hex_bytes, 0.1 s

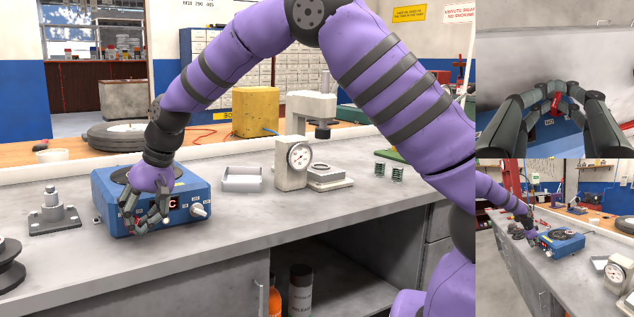R -207 341 746, -32 94 9, -85 -24 -48, 0, tips 18 -5 146, 18 6 146, -18 10 146, -18 -11 147. Camera 391, 0 26 97, 100 0 0

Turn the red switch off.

7FF8137FE8B97FA7CEFFF8007A682C80087785280087A84780078284C
